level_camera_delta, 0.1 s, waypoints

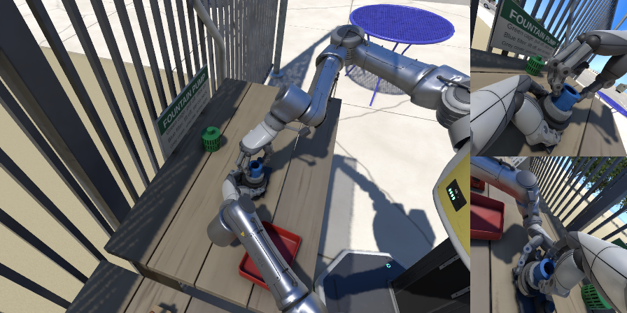R 55 632 534, 0 100 0, -91 0 -42, 40, tips 14 22 134, 25 78 135, 7 77 135, -11 44 71. L 50 696 530, 72 41 57, 62 0 -78, 70, tips 12 -8 134, 25 -96 138, 7 -93 135, -11 -47 61. Camera 729, -1 74 67, 100 1 0

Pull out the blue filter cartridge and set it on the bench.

R498500500500500500497t500497500i500495500m500495500r500500499 L500505500500500499485t503461493i500506501m499520497r500500500
